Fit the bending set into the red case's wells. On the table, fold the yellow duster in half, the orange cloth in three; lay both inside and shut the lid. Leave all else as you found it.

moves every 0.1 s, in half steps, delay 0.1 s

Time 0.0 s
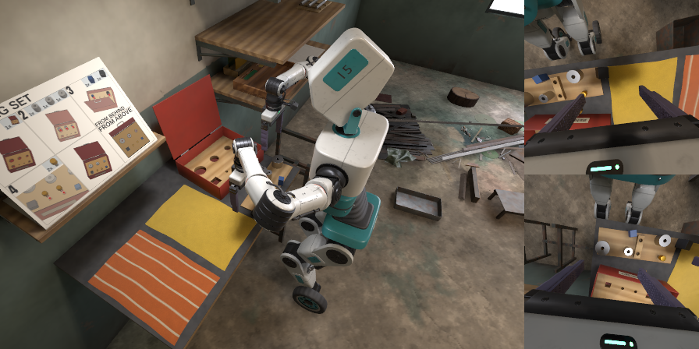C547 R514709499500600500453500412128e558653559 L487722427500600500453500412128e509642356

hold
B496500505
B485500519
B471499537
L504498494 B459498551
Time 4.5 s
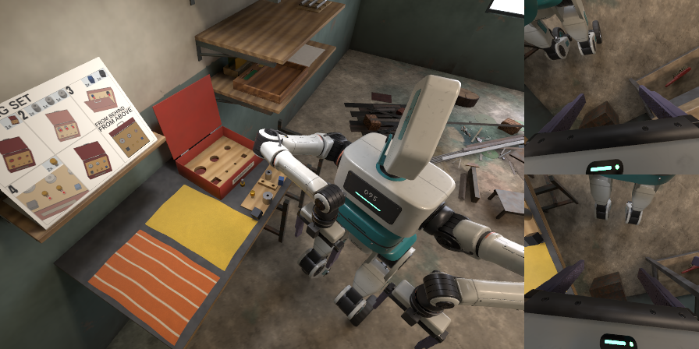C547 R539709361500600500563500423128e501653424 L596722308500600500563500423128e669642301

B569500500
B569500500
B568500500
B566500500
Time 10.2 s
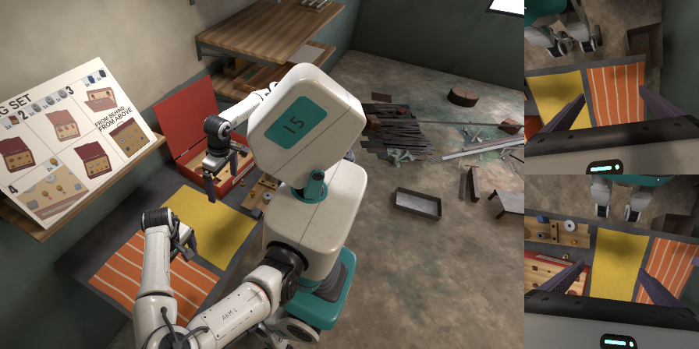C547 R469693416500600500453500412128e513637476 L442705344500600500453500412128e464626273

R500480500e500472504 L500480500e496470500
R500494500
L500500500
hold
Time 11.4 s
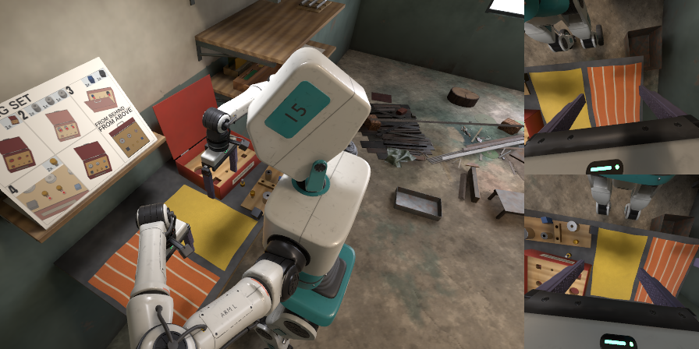C547 R469688416500600500453500412128e513632476 L441700342499600501459501409128e465622271

L490496480504478500500e517508478
L489496478504474500500e517514476
L487498476506472500500e517520476
L487498476508470498500e519522472
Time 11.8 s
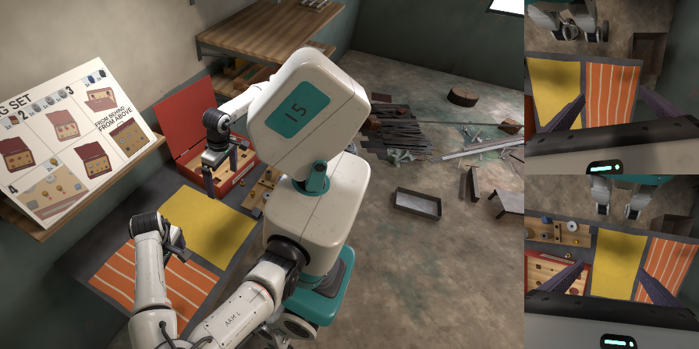C547 R469688416500600500453500412128e513632476 L439699338499600504475504403128e468624267

L489500476508466498500e519526472
L489502478508464496500e519530472
L492506480510464494500e517534474
L494508484512464494500
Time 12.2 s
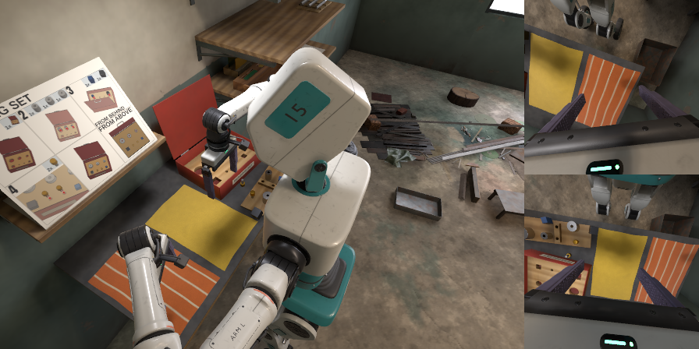C547 R469688416500600500453500412128e513632476 L436700333500599512501512401128e473630261

L496510490512464492500
L498512494512464490500e508544482
L498514500512466488500e502548486
L500518508512468488500e498554488
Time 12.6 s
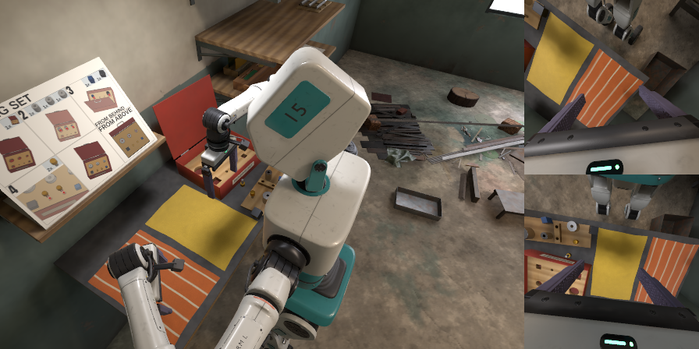C547 R469688416500600500453500412128e513631476 L435702332502598522529520406128e475640255

L502518516510470486500e490558492
L505518524510472484500e482554500
L505518530508474484500e476552505
L507516536506478484500e472550513
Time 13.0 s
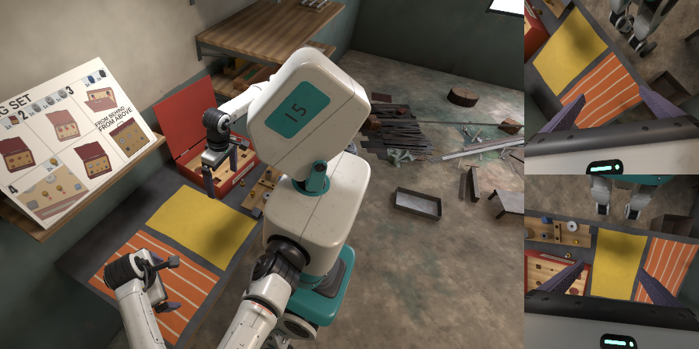C547 R469688416500600500453500412128e513631476 L436706337508595531554522419128e472655254

L507512540504480484500e468546517
L507512542502482486500e463542521
Re502498500 L507510544500484486500e463526527
L507506546498486488500e459514529
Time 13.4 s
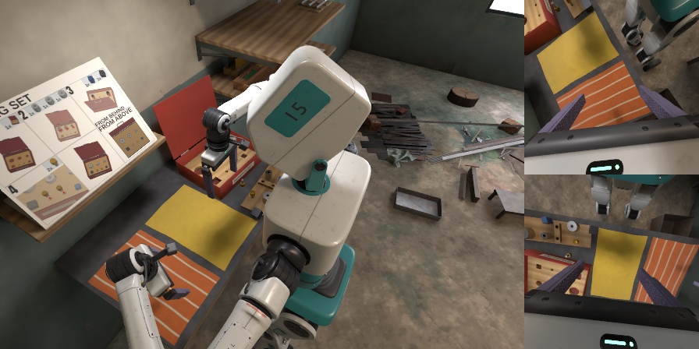C547 R469688416500600500453500412128e513631476 L437709344514593534566517427128e466662257

L507502548494486488500e453508535
L507502542492490492500e457502537
L505500536490490496500e459496539
L503498530488490498500e463486535
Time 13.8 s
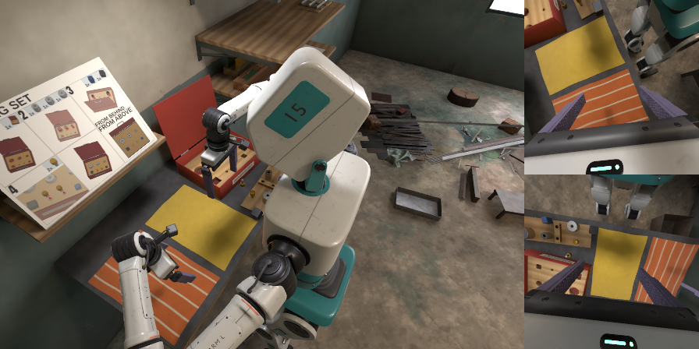C547 R469688416500600500453500412128e513631476 L439710354517594531573508432128e457664265

L501498526486490498500e465480535
L499498522484490500500e467478535
Re500498500 L496496518484490504500e473474535
L494494512484490506500e477472533
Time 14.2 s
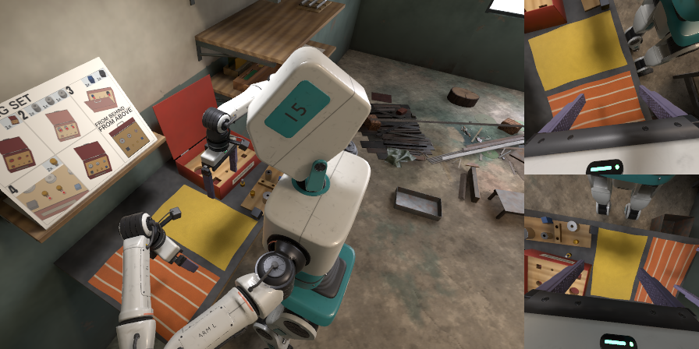C547 R469688416500600500453500412128e513631476 L439709359516597521578501438128e449661273

L492494508484490506500e481470528
L490494504486488508500e487464524
L490492502486490508500e489466522
L490492500488490508500e491472522
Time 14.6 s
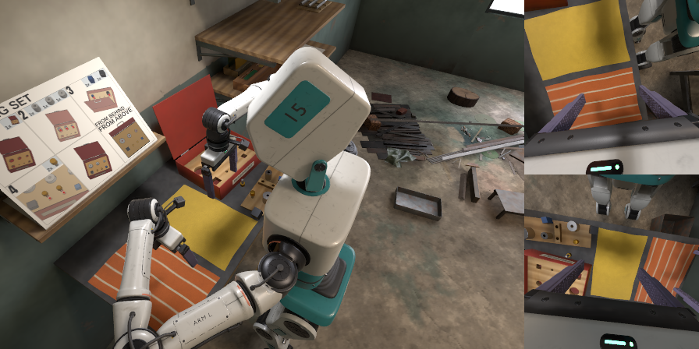C547 R469688416500600500453500412128e513631476 L437708361508599509584498446128e444652281

L488494498490490508500e494474518
L490494496490492508500e496474514
L492494496492494506500e496478514
L494494498494496504500e498484508
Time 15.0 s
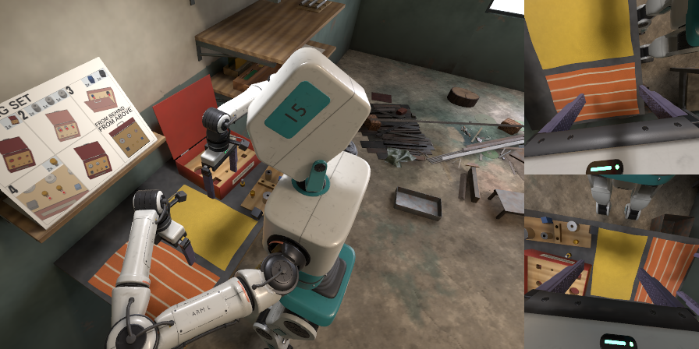C547 R469688416500600500453500412128e513631476 L435706360502600502587499451128e443646285

L494496498496496504500
hold
hold
hold
E493500
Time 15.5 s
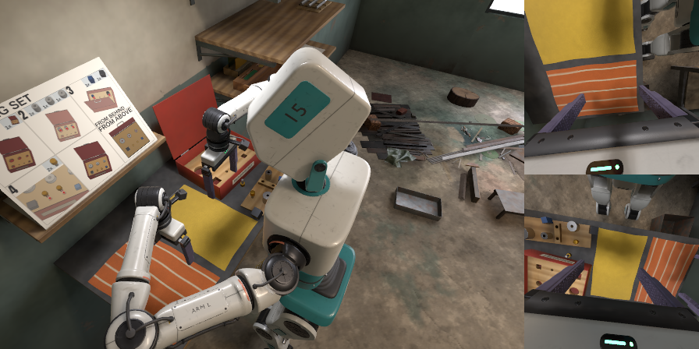C547 R469688416500600500453500412128e513631476 L434706360500600500588500453128e443645285

E470500
E439500
E412500
E402500
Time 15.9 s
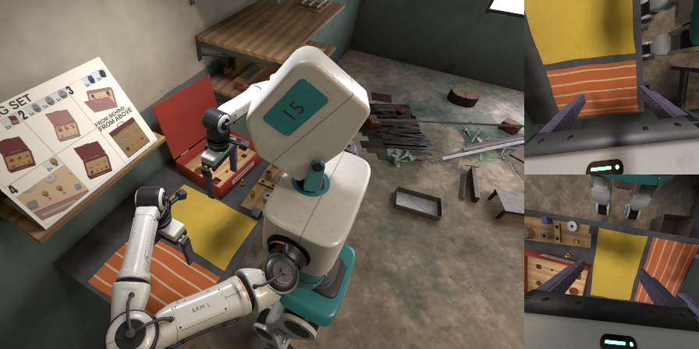C547 R469688416500600500453500412128e513631476 L434706360500600501588500453128e443645285

L500500500498500500500 E415500
E445500
hold
hold
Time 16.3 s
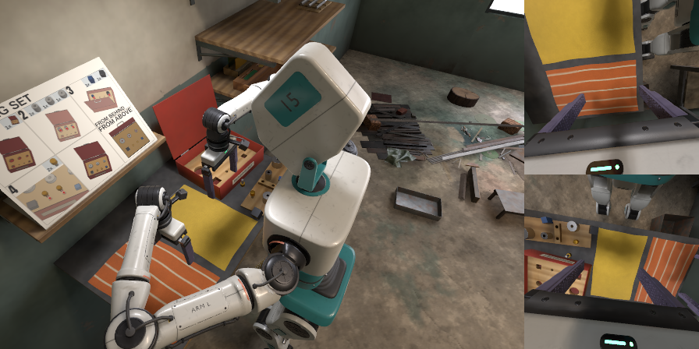C547 R469688416500600500453500412128e513631476 L434706360500600500588500453128e443645286

hold
hold
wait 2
R511510519500500500460
R524522539501502502460
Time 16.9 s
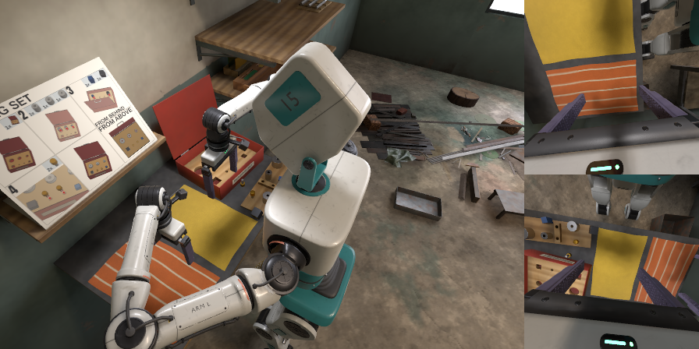C547 R469688417500600500453500412128e514632478 L434706360500600500588500453128e443645286

R537532562502504503460
R545540576502504503500
R551546581501504502460
R552546583503502501480
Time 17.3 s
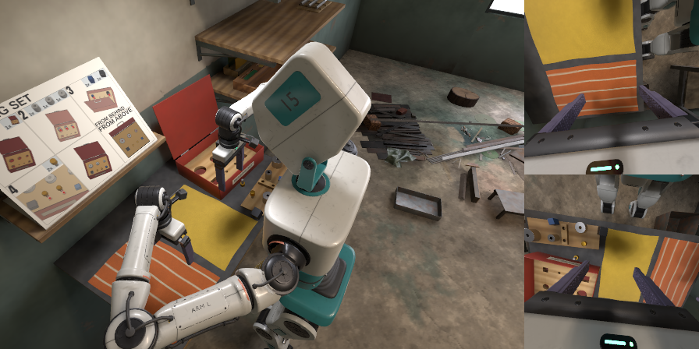C547 R476694429497600501451500413094e523636487 L434706360500600500588500453128e443645286

R550546584504502502500
R550546584502504503500
R552544583502504503500e598532539
R552544583504504502500e603530532
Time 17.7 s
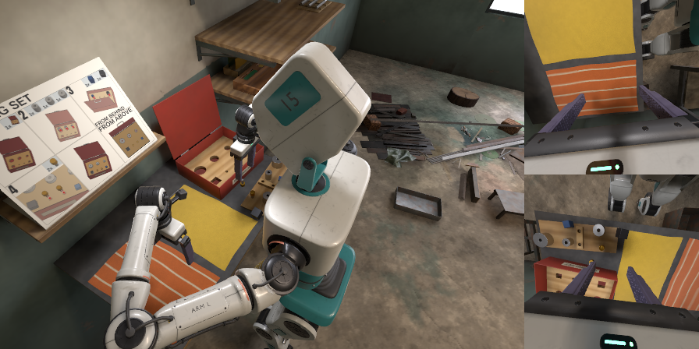C547 R489706449494600502449499414074e548646502 L434706360500600500588500453128e443645286

R550542584504504502500e601534521
R551542586504504502500e605532512
R552540588504504502500
R554538587504504502500
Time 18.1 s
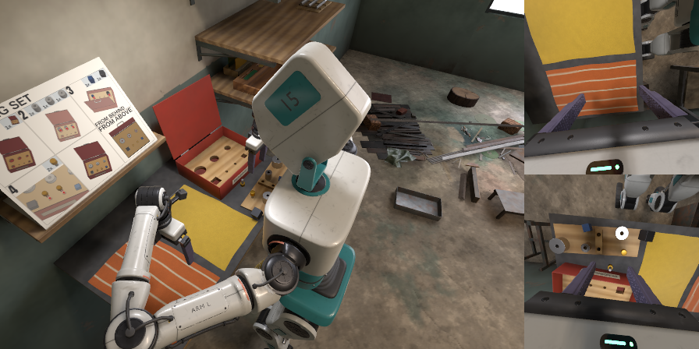C547 R499714466492600504447499415074e566652505 L434706360500600500588500453128e443645286

R554538587504504502500
R553536585504504502500
R551536586504504502500
R551538586504504502500
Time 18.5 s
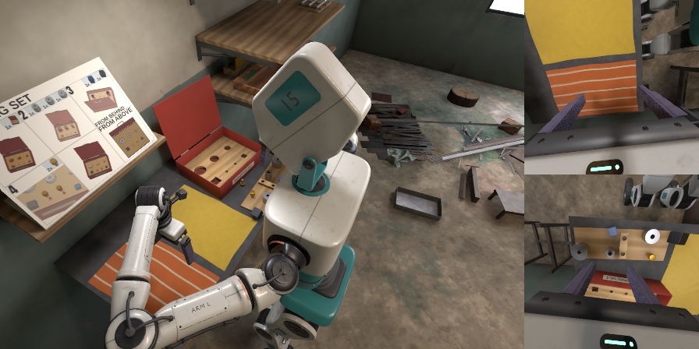C547 R511723485490599506444499417074e589658502 L434706360500600500588500453128e443645286

R549538582502504503500
R546538573502504503500
R529538548
R512534521
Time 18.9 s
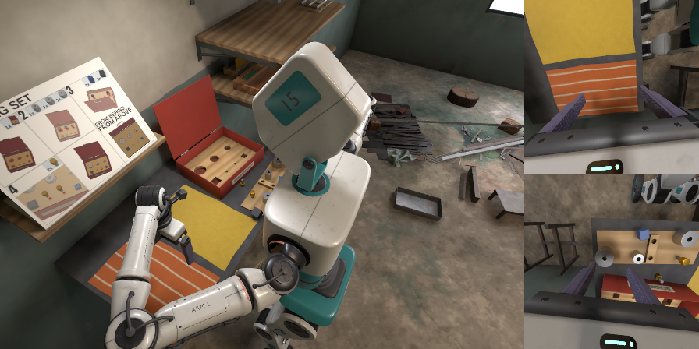C547 R522731502488599507442499419074e605661496 L434706360500600500588500453128e443645286

R503522505
R501510502
hold
hold
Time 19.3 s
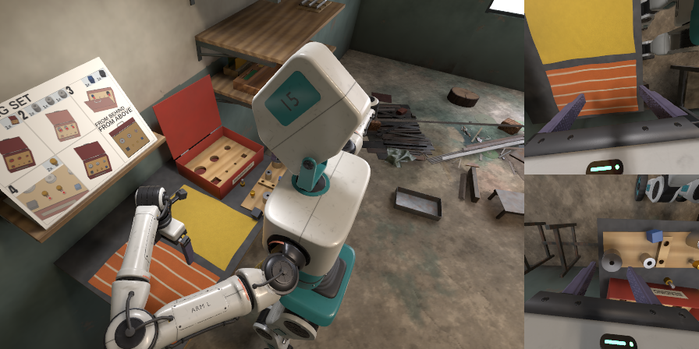C547 R524737505488599508442500419074e606661495 L434706360500600500588500453128e443645286

hold
hold
R498514501
R498528501
R498534501
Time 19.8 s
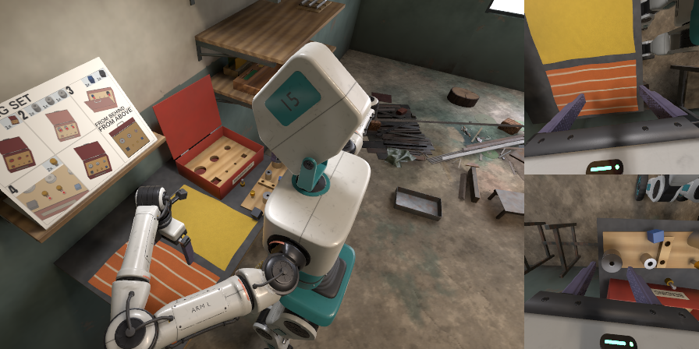C547 R523739505488599508442500419074e606661495 L434706360500600500588500453128e443645286

R500532500
R500530500
R500526500
R500514500
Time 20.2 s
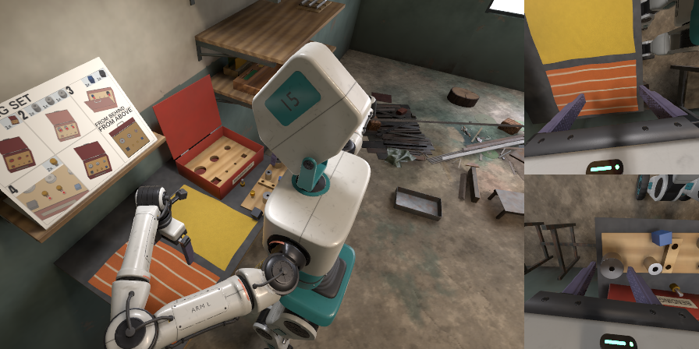C547 R523746505488599508442500419074e604661496 L434706360500600500588500453128e443645286

hold
hold
R500500500502500499460
R500500500502500499460
R500500500500500500460
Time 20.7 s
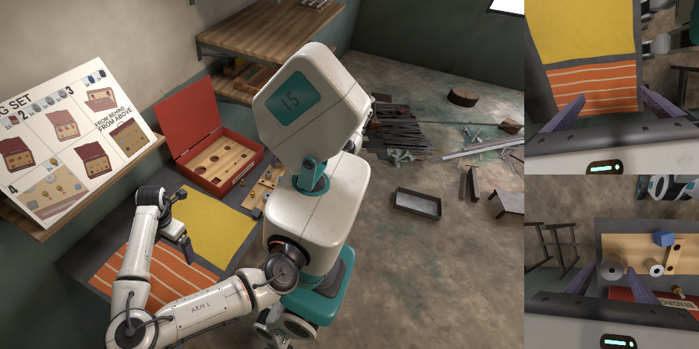C547 R523747505488599509442500419074e604661496 L434706360500600500588500453128e443645286

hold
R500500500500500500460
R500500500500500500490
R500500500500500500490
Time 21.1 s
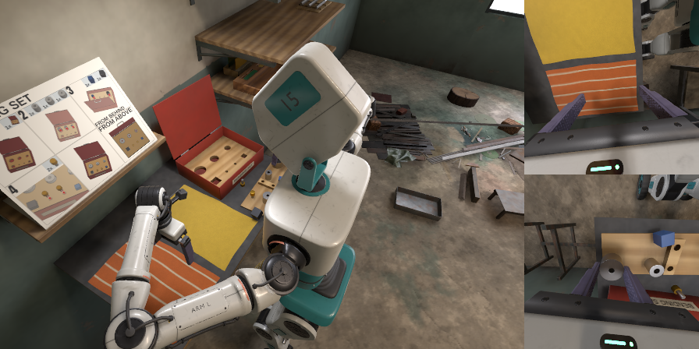C547 R523747505488599509442500419056e604661496 L434706360500600500588500453128e443645286

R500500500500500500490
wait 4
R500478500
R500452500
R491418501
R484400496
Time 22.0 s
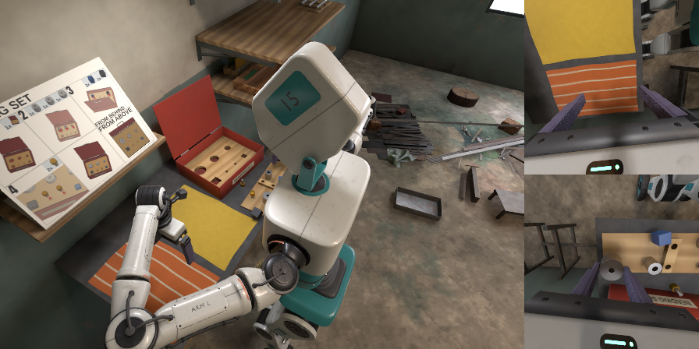C547 R523742506488599509442500419056e605661496 L434706360500600500588500453128e443645286

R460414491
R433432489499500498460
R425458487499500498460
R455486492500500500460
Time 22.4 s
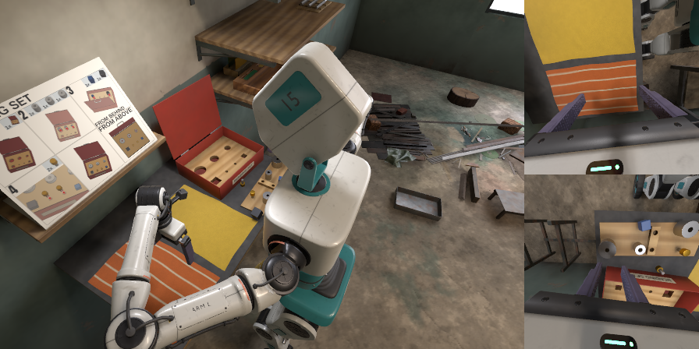C547 R512722504488599509442500419045e593660501 L434706360500600500588500453128e443645286

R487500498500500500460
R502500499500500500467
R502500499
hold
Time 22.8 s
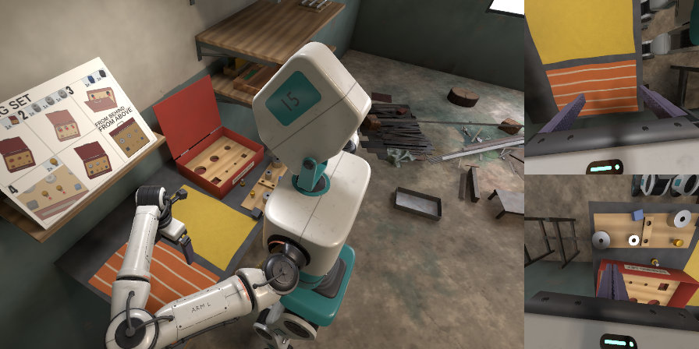C547 R509721503488599509442500419001e592659502 L434706360500600500588500453128e443645286

R502502499500500500540
R510510501500500500540
R521522504500500500540
R536536506500500500540
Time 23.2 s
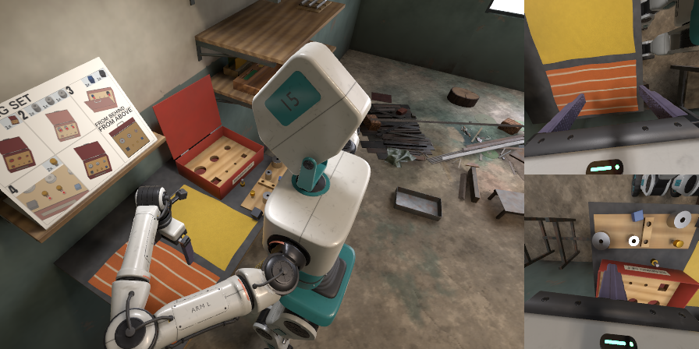C547 R510722503488599509442501419003e593660501 L434706360500600500588500453128e443645286

R550544510500500500540
R555542509500500500533
R549538508
R529530506
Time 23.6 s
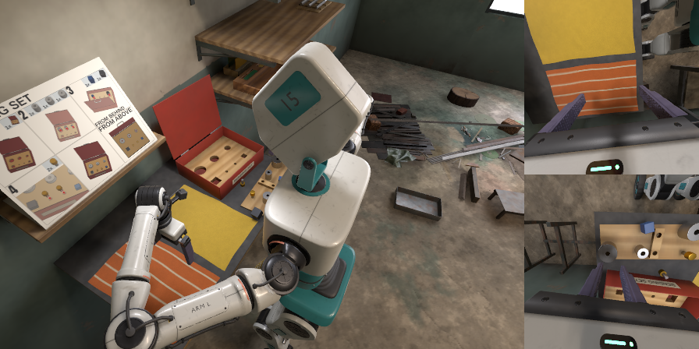C547 R520731505488599509442500419050e602660497 L434706360500600500588500453128e443645286

R510524501
R500516500
R500508500
R500504500
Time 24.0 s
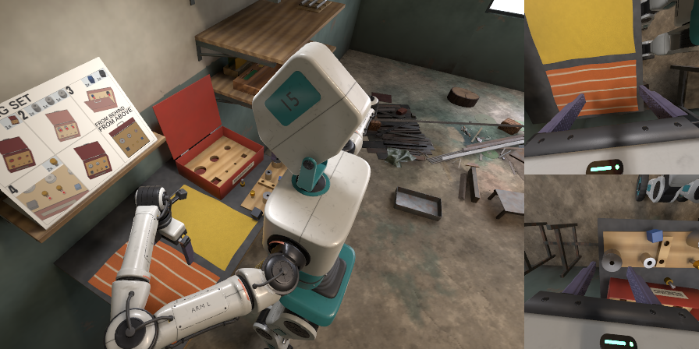C547 R523736505489599509442501419074e606660495 L434706360500600500588500453128e443645286

hold
hold
hold
R500512500
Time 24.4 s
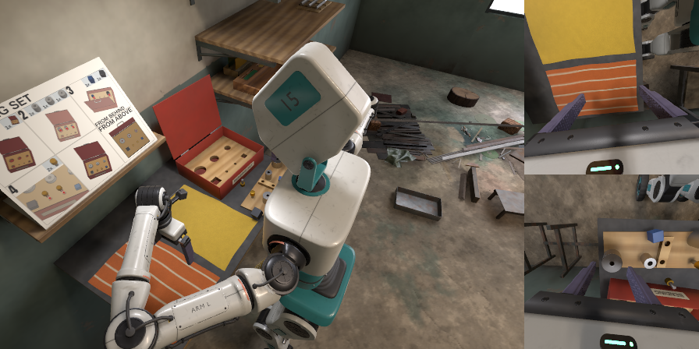C547 R523737505489599509442501419074e606660495 L434706360500600500588500453128e443645286

R498526501
R498534501
R500534500
R502530499
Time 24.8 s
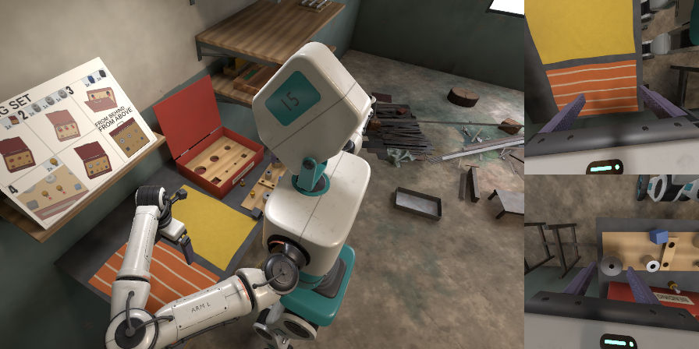C547 R523743505489599509442501419074e604661496 L434706360500600500588500453128e443645286

R500524500
R500514500
hold
hold
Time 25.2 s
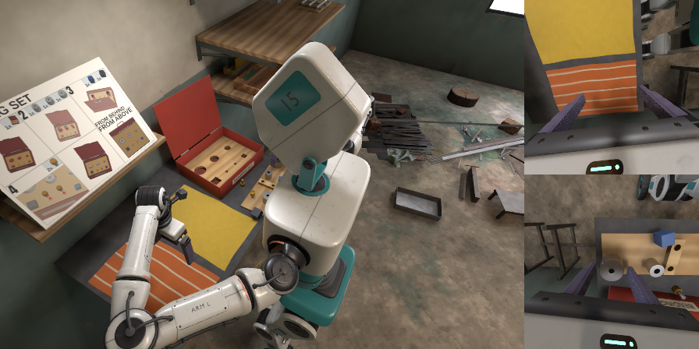C547 R523747505489599509442501419074e603661496 L434706360500600500588500453128e443645286

R500500500499500503460
R498500501498500501460
R500500500500500500460
hold
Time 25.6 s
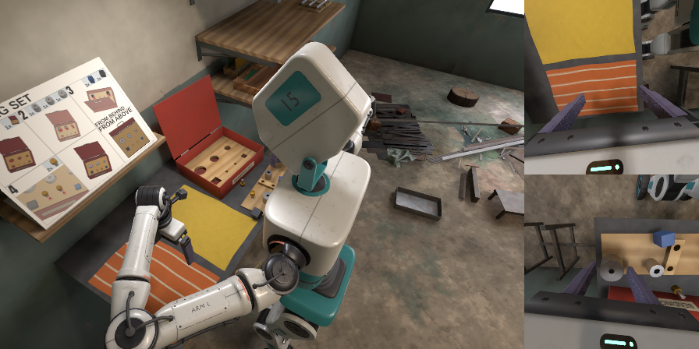C547 R523747505488599508442500419066e604661496 L434706360500600500588500453128e443645286

R500500500500500500460
R500500500500500500490
R500500500500500500490
R500500500500500500490
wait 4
R500478500
R500452500
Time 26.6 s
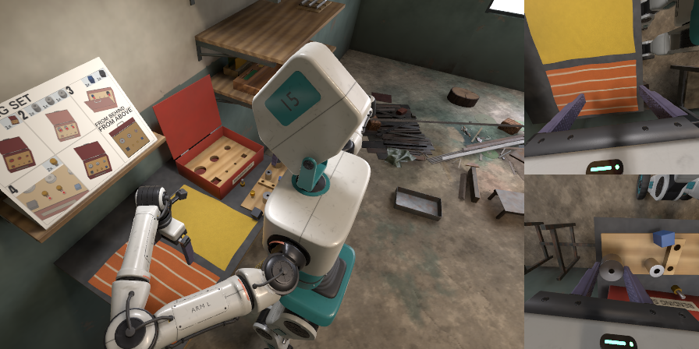C547 R523747505488599509442500419055e604661496 L434706360500600500588500453128e443645286

R491418501
R482398497
R456402493
R432420487
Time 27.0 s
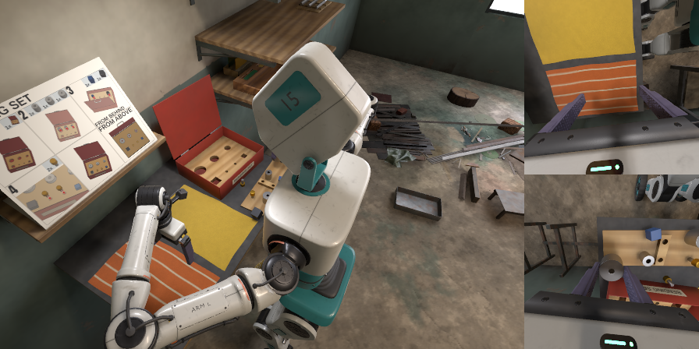C547 R522732505488599508442500419055e605660496 L434706360500600500588500453128e443645286

R411450483
R398474482e398492533 Le500500500
R395488481
R394492482
